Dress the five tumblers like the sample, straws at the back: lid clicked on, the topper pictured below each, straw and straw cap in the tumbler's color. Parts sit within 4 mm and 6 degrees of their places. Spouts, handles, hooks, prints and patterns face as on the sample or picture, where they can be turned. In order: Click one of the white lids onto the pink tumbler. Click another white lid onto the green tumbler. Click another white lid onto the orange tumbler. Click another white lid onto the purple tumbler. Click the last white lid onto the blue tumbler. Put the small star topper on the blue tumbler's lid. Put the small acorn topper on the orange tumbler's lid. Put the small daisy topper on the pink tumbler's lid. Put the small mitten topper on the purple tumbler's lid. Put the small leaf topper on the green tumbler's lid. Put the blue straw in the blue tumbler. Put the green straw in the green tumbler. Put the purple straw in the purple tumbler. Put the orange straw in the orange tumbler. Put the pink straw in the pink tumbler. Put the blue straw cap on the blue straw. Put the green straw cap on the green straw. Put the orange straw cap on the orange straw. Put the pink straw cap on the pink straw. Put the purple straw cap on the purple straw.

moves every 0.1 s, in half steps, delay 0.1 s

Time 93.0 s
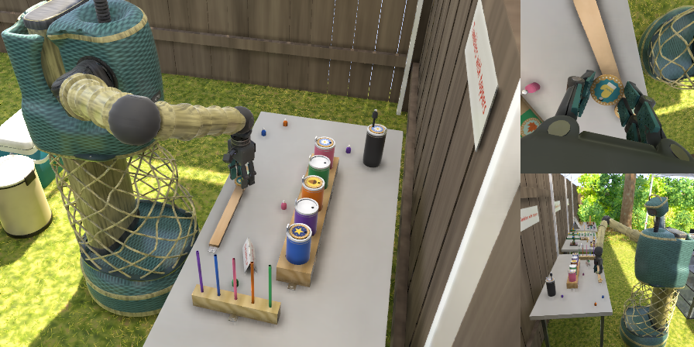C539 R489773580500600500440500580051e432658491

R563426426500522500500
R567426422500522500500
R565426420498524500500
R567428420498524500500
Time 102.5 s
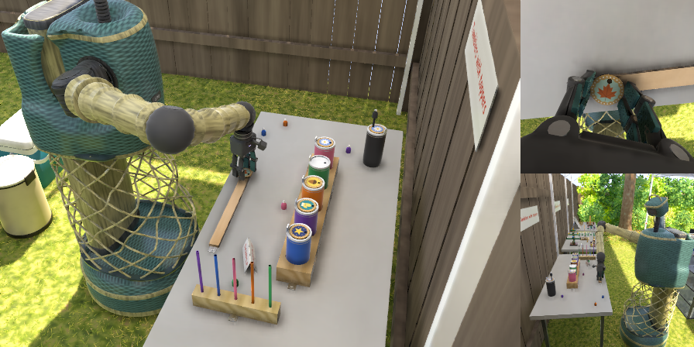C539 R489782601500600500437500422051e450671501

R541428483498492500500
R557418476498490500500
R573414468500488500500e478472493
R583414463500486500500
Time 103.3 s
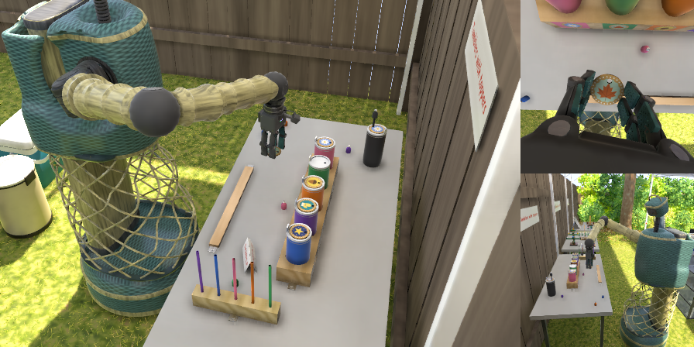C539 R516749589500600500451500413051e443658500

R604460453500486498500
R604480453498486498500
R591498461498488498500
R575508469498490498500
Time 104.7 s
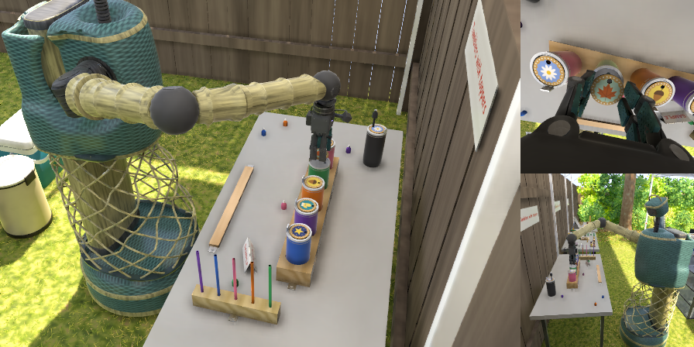C539 R551742573500600500467501406050e453662507

R502512502
R502520502
R502524502
R500524502
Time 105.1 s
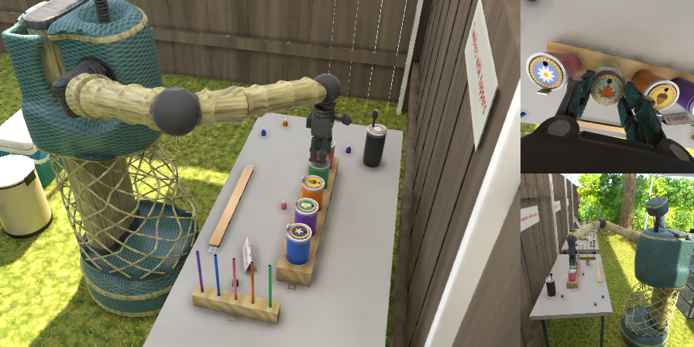C539 R551745574500600501467501406050e454663507

R500520500
R500514500
R500508500500502500500
hold
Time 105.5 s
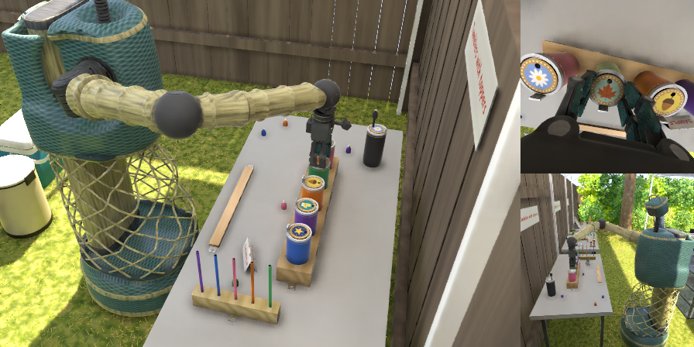C539 R551749574500600500467500406050e454665507

hold
R500502500500500500514
hold
hold
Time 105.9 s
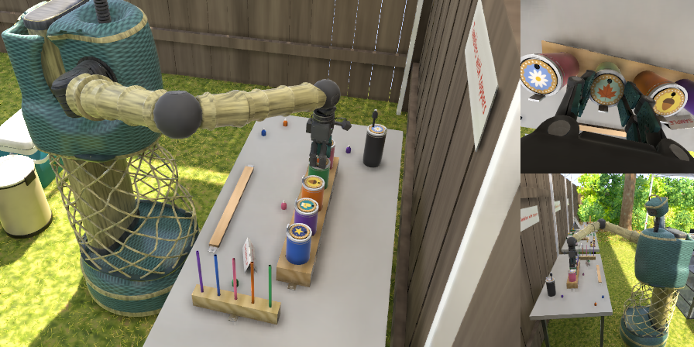C539 R551749574500600500466500406057e454665508

hold
R498498502
hold
hold
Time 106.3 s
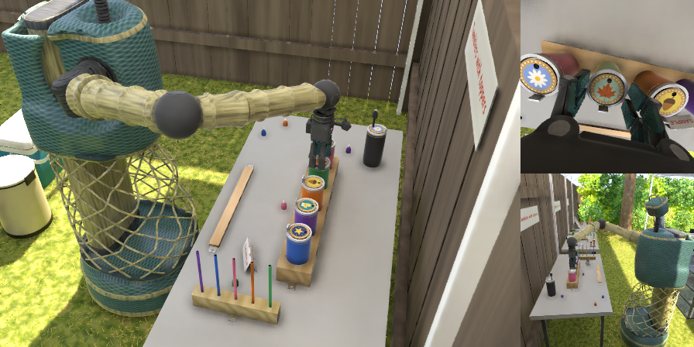C539 R551749574500600500466500406065e454666507

hold
R500490500
R500480500
R496468494500502500500
R490460486500506500460
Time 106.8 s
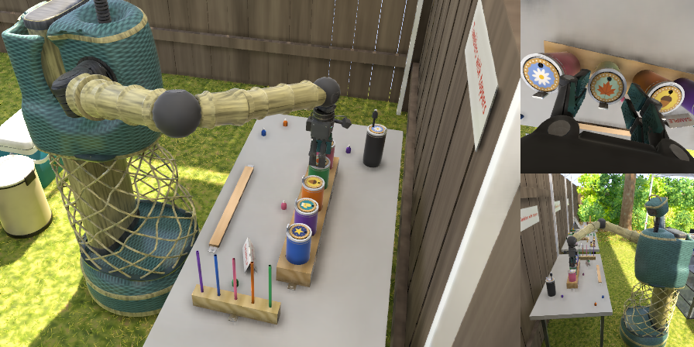C539 R551746574500600500466500406065e454665507

R477454467500512500460
R466458449500516500461
R452470426500520500500
R441482412500524500500
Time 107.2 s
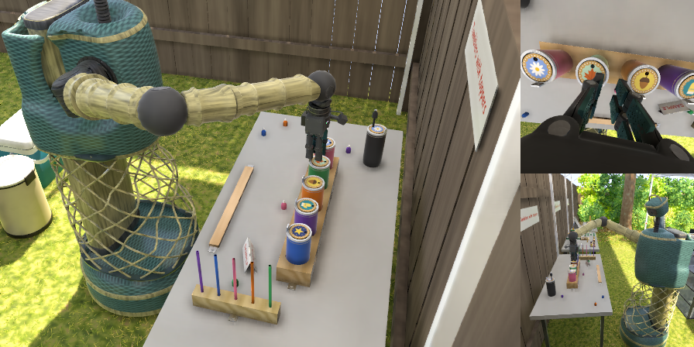C539 R545737565501600500457501410024e447660502

R433488402500528502500
R433488398500528502500e412506437
R433492398500526500500
R433494398500528500500
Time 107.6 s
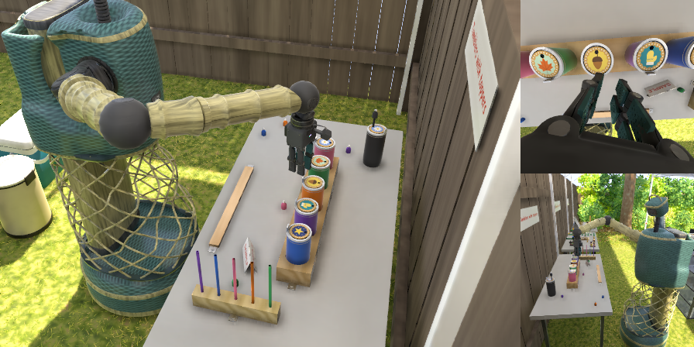C539 R531735543501600500439501421024e429659489

R431492398500528502500
R431490398500528502500
R433490400498528502500
R433492398498528502500
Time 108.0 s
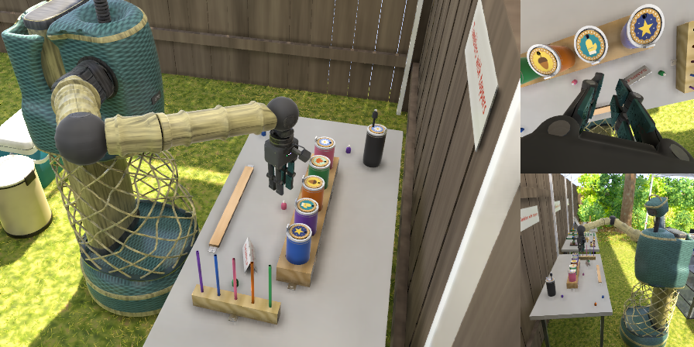C539 R516733520501600501424501436024e407661477

R433492400500526502500
R433492398500526500500
R433490398498528500500e411532475
R433490398498528502500
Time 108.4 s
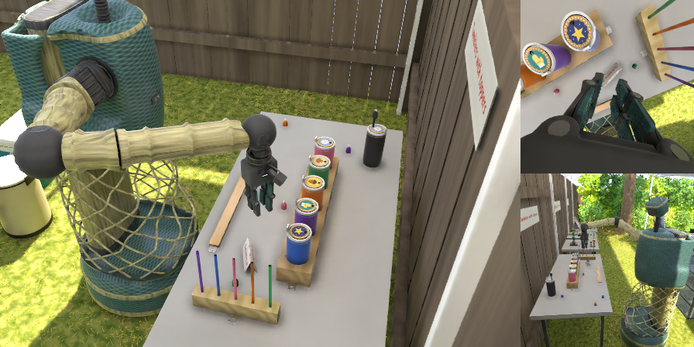C539 R501732497501600500412501453024e386665470

R433490398500528502500
R433492400500528502500
R435494404498526500500
R443498412498524500500
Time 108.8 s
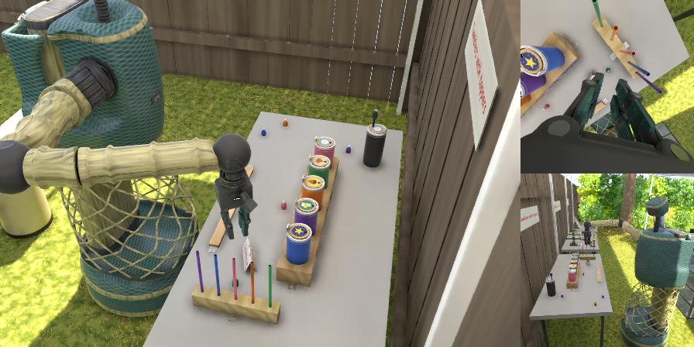C539 R486730474500600501404501473024e368672466

R452502426498522502500
R466504447498518502500
R481506469498512500500
R492504488500506500500
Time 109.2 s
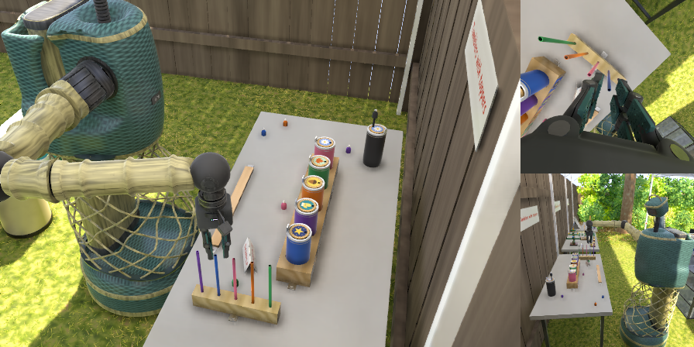C539 R476731460500600500401500488024e357678465

R496502496
hold
hold
hold
hold
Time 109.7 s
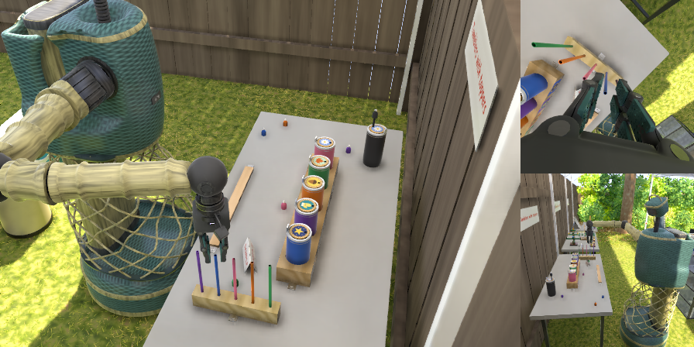C539 R475732458500600500401500489024e355678465

hold
hold
R502498504
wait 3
R500506502
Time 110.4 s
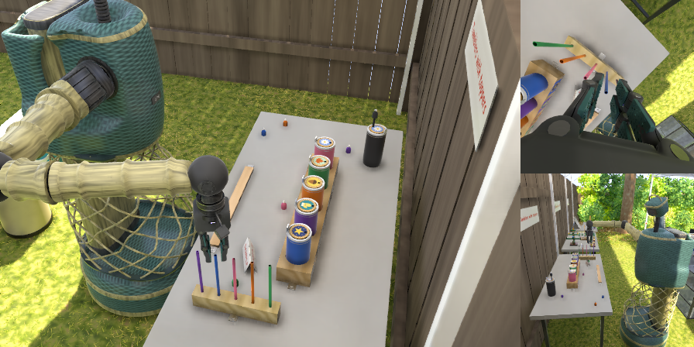C539 R476732459500600500401500489024e356678465

R498514504
R498526506
R498536506
R498538504
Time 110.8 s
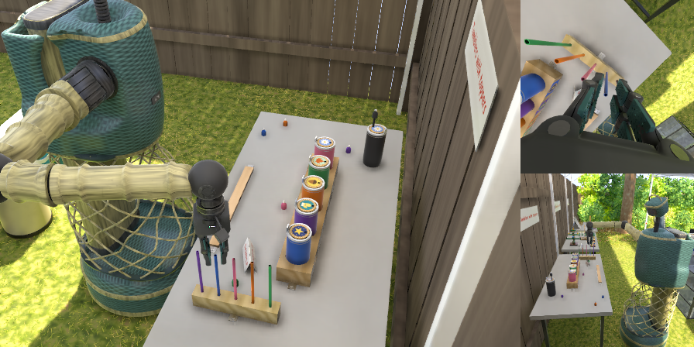C539 R475736459500600500401500489024e355679465

R500534502
R500524502
R500516502
R500508502
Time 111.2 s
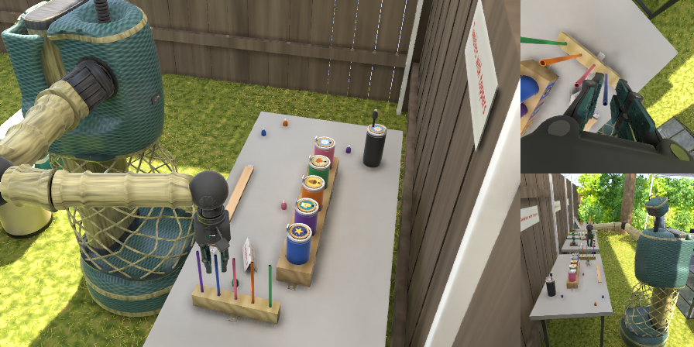C539 R475743460500600500401500489024e355681465

hold
hold
R500498502500500500483
hold
hold
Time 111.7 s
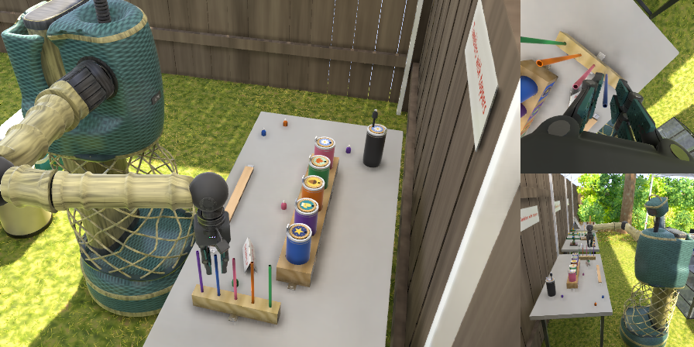C539 R475744460500600500401500489022e355681465

hold
hold
R500498502500500500497
hold
